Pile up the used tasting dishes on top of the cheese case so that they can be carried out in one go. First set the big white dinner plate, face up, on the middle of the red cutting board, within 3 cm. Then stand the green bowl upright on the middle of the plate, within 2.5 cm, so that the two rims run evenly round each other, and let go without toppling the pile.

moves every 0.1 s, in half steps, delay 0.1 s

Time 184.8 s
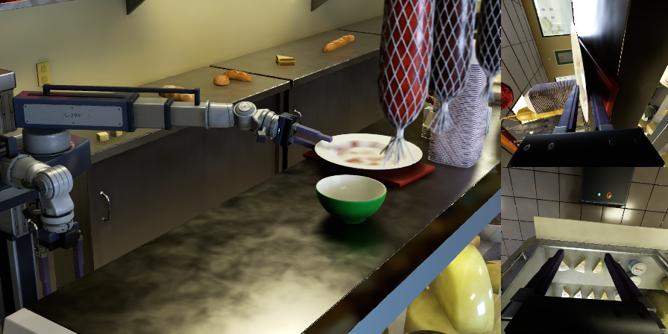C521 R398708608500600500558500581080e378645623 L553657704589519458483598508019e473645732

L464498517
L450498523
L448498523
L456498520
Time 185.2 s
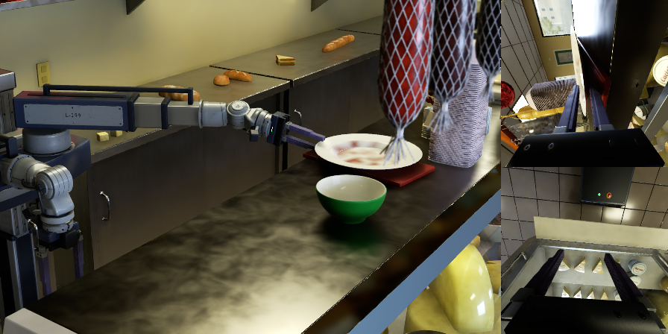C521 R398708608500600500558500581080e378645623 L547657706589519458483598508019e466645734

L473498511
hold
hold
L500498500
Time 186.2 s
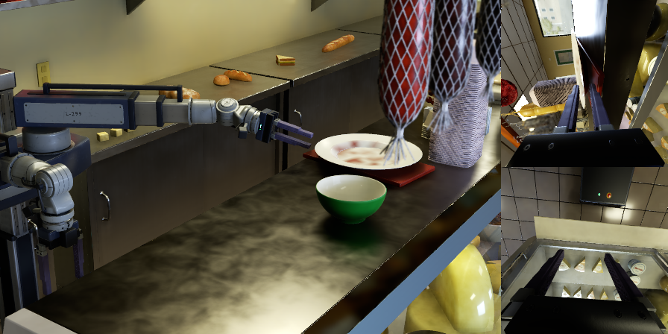C521 R398706608500600500558500581080e378643623 L541655709589519458483598508019e460643737

R498434500e498450500 L498434500e498450502
R500436500e500452500 L498438500e498452502
R500438498e500452500 L500444498e500452500
R500436498e500452500 L500444498e500452500
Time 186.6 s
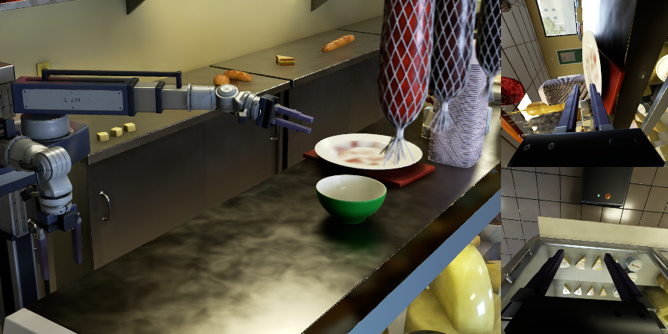C521 R398695608500600500558500581080e378631623 L541643709589517458484599507019e460631737

R498438500e498452500 L498446498e500452500
R498444500e498452500 L498452500e500452502
R500460500e500462500 L498468500e502462500
hold
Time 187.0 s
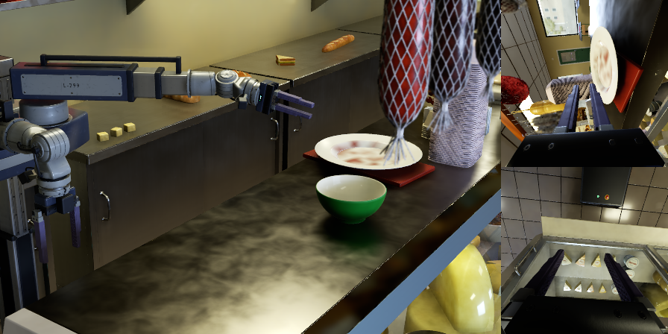C521 R398686608500600500558500581080e378623623 L541635709589518458484598508019e460623737

R500496500
hold
hold
hold
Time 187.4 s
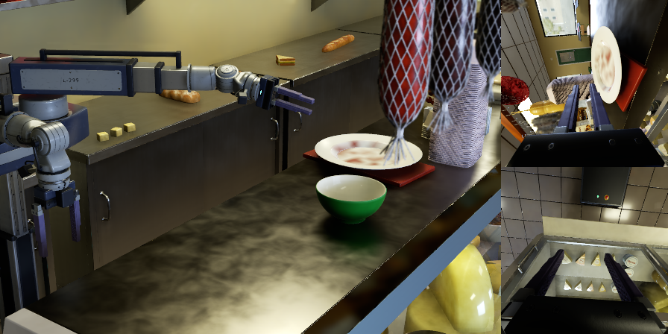C521 R398684608500600500558500581080e378621623 L541633709589519458483598508019e460621737

L500496480494500503521
L498498456485502507500
L497498423477502512500
L497498403470502515500
L497500381466502519500
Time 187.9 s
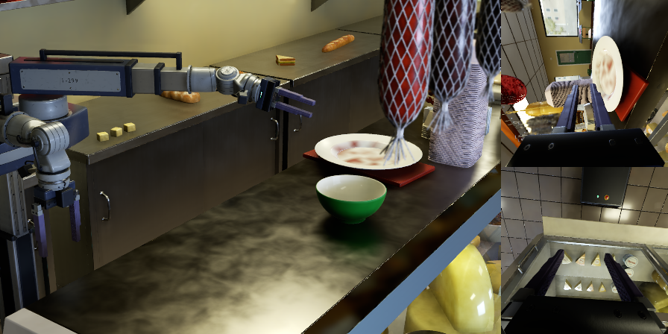C521 R398684608500600500558500581080e378621623 L541633702588519456479598500026e461621732

L498500373464500523500
L497502367461500524500
L497502367461500524500
L497504367463500527500
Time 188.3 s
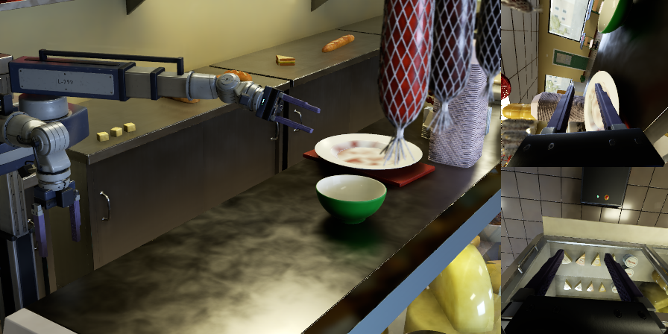C521 R398684608500600500558500581080e378621623 L540634677585520451465591477040e463621714

L497506367463500529500
L497506369463498529500
L496508371465498529500
L497508369465496531500
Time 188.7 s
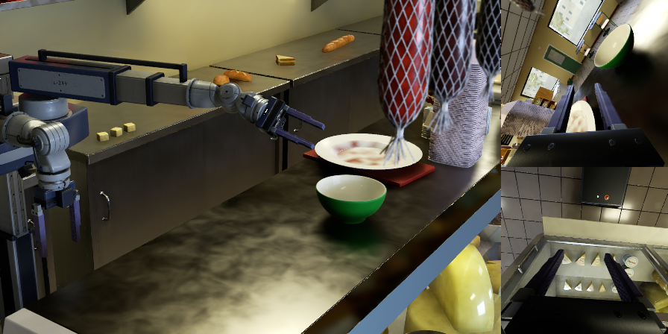C521 R398684608500600500558500581080e378621623 L540635651581522446450574455040e466621695

L497510367465496533500
L497512369467494533500
L496514371469494533500
L495512381471492531500
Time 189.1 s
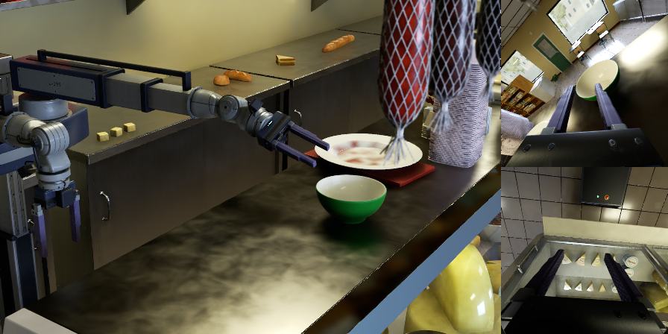C521 R398684608500600500558500581080e378621623 L540638622577527443438547437040e470621668

L496510395473492528500
L498508421480494520500
L497506447487496515500
L499502474
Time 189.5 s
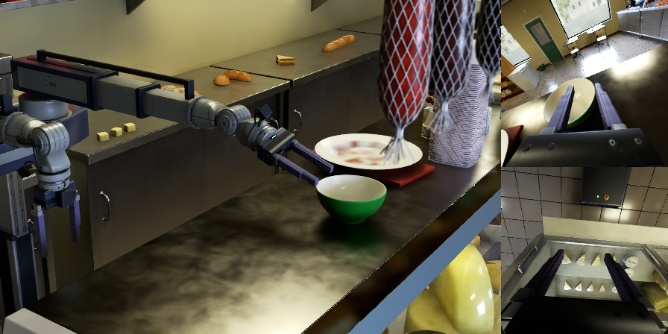C521 R398684608500600500558500581080e378621623 L539640603575530442435525429040e472621653

hold
hold
L498498502
hold
L502504498502500502500
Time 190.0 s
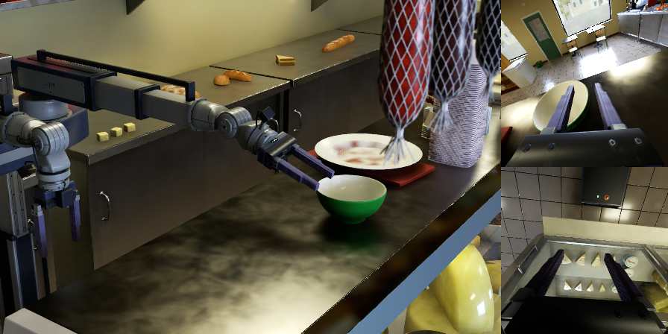C521 R398684608500600500558500581080e378621623 L539641600575531442434523428040e472621652

L506514497503500506500
L511524493507500511500
L515534491511500515500
L519540490512500517500
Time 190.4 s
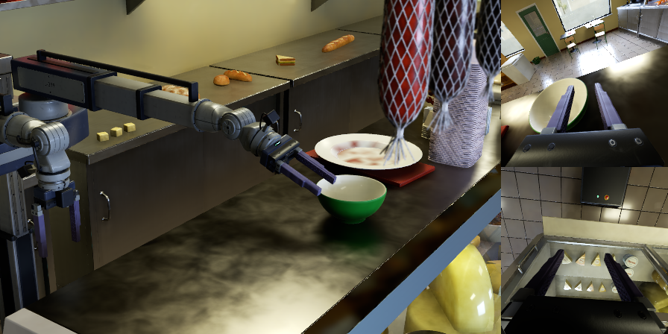C521 R398684608500600500558500581080e378621623 L541644599573536443433522429040e474621651

L519542490514500517500
L517538492513500515500
L511530493511500513500
L506518497507500509500
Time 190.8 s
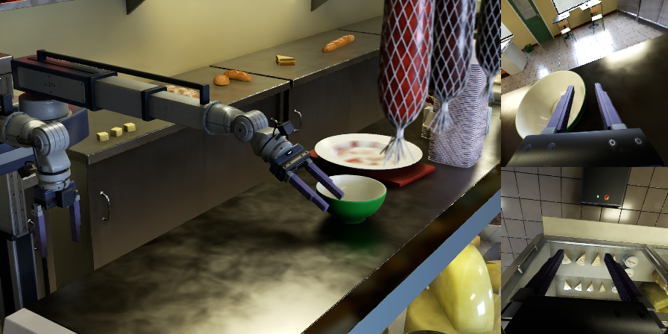C521 R398684608500600500558500581080e378621623 L544652597569549446431520430040e481621646

L502508498
hold
hold
L498498502500500500460
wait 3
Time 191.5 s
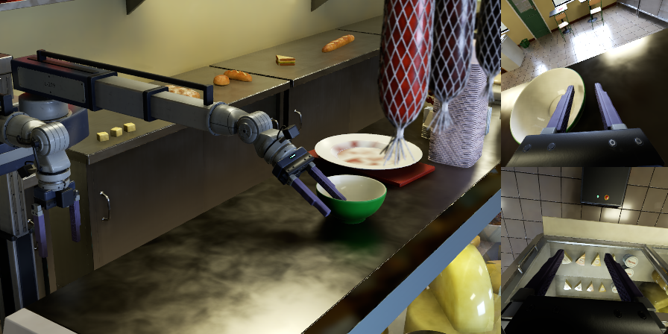C521 R398684608500600500558500581080e378621623 L545654597567552448430520431040e483621645

hold
hold
hold
hold
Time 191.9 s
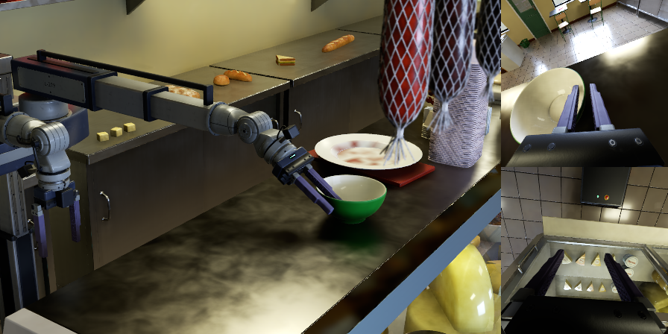C521 R398684608500600500558500581080e378621623 L545654597567552448430520431013e483621645

hold
hold
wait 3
R498496500
R498488500e500490500 L498488502e498490498
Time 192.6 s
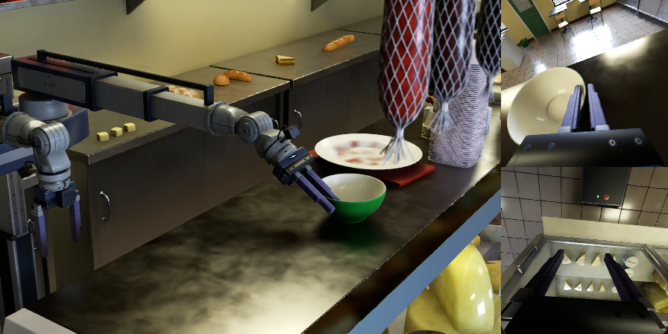C521 R398684608500600500558500581080e378621623 L545654597567553447430519431012e483621645

R498478502e500480500 L498476502e498480498
R498472502e500474500 L498470502e498474498
R498480502e500482500 L498476502e498482498
hold
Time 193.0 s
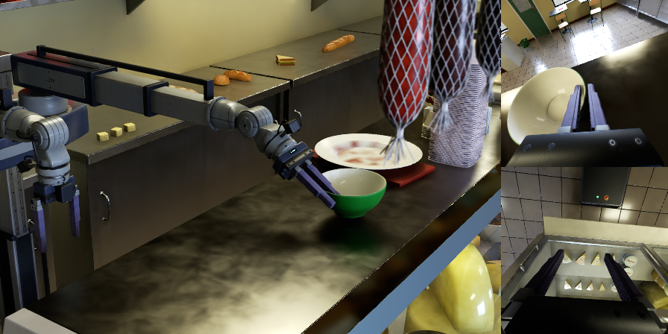C521 R398680608500600500558500581080e378618623 L545651597567553447430519431012e483618645

hold
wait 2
L503486512499498494500
L508474525495496489500
L514460544490494483500
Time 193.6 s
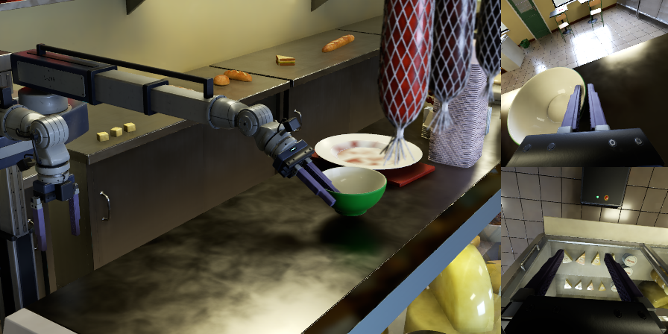C521 R398680608500600500558500581080e378617623 L546649598568551447431520430012e483617647

L520450560486492481500
L526452585488490481500
L534462604489486485500
L537476616493484491500
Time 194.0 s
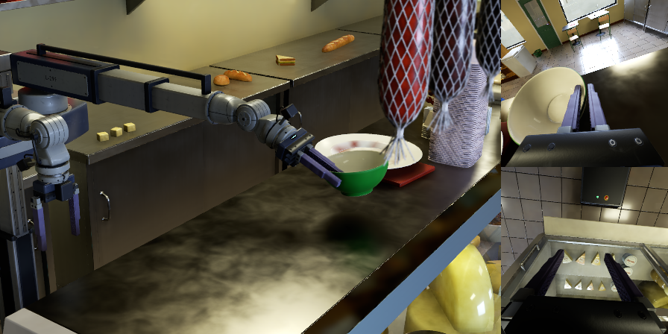C521 R398680608500600500558500581080e378617623 L549642608575539447437521425012e482617656

L539488620496484498500
L537496620498484500500
L537496620498484500500
L536496622500482500500
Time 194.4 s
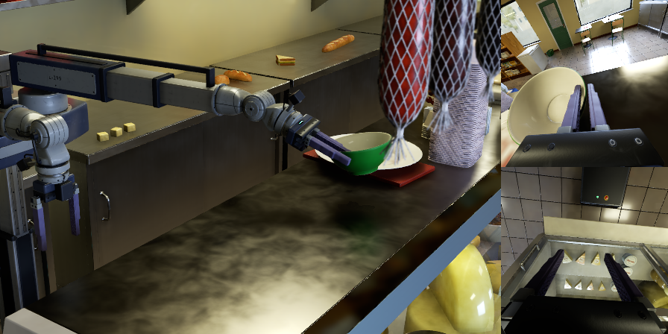C521 R398680608500600500558500581080e378617623 L557640631582535454446519418012e484617672

L536496622500482500500
L537496620498482500500
L537498618498482500500
L536504610500484502500
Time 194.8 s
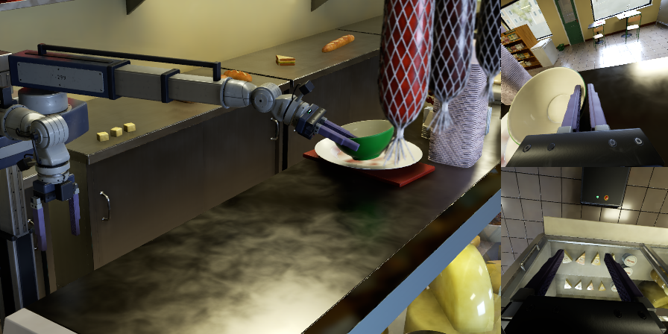C521 R398680608500600500558500581080e378617623 L565640655586535464456518412012e488617688

L533512600503486506500
L524522569505490513500
L514530538507494515500
L507532513506498517500
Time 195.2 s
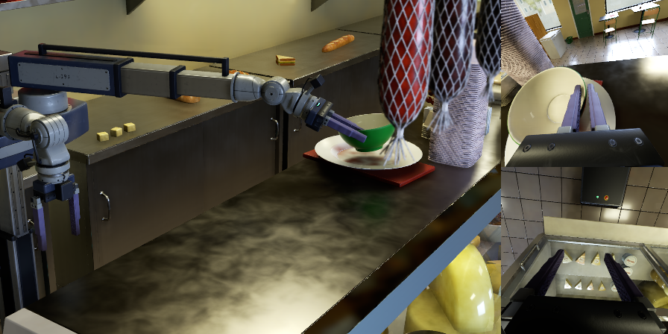C521 R398680608500600500558500581080e378617623 L572642674587540472463516408012e493617699

L502528502507498515500
L500522498505500513500
L498518498505500509500
L498510500503500506500
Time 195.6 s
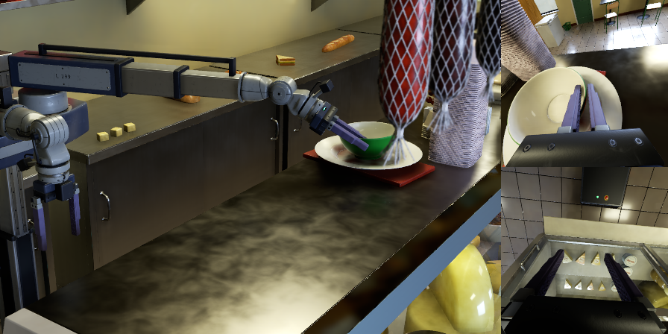C521 R398680608500600500558500581080e378617623 L573649676583550474463515408012e497617699

hold
hold
L500502502498500502528
hold
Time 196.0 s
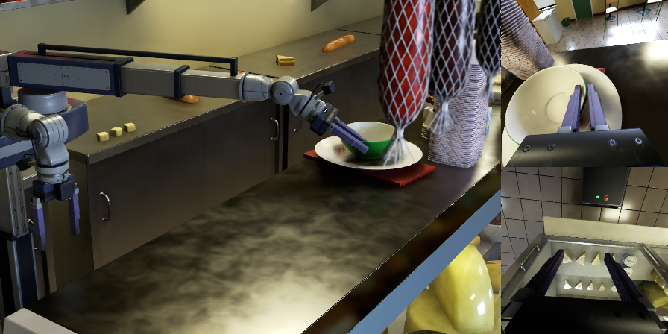C521 R398680608500600500558500581080e378617623 L573650676582552475462515409012e498617699

hold
hold
hold
L498498500500500500500
